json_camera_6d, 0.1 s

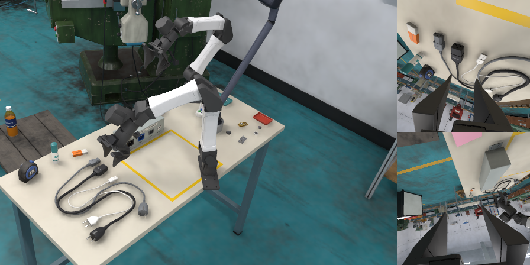R -217 -289 1925, -59 79 -17, 75 46 -48, 75. L -336 104 1594, -61 76 22, 69 65 -32, 50. Camera 2039, 13 -78 -61
{"right": {"position": [-0.217, -0.289, 1.925], "rotation": [0.297, 0.412, 0.862, 0.752, 0.456, -0.477], "gripper": 0.075}, "left": {"position": [-0.336, 0.104, 1.594], "rotation": [0.386, 0.042, 0.921, 0.687, 0.653, -0.318], "gripper": 0.050}}

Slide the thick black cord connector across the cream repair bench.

{"right": {"position": [-0.216, -0.269, 1.898], "rotation": [0.276, 0.326, 0.904, 0.786, 0.465, -0.408], "gripper": 0.075}, "left": {"position": [-0.361, 0.106, 1.602], "rotation": [0.451, -0.043, 0.891, 0.733, 0.588, -0.343], "gripper": 0.051}}
